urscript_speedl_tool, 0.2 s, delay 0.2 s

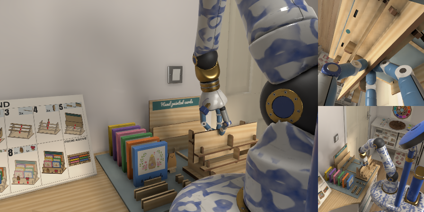R 198 227 723, 23 96 14, -51 0 86, 8, tips 0 -15 145, 7 6 145, -10 6 144. Base. Camera 382, 0 19 98, 100 1 0

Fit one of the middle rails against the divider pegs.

speedl(in_tool([-0.028, 0.001, -0.100, 0.00, 0.00, 0.00]), a=5)
rq_move(242)
set_thumb([0.000, 0.000, 0.000])
set_index([0.000, 0.000, 0.000])
set_middle([0.000, 0.000, 0.000])
set_base([0.000, 0.000, 0.00])
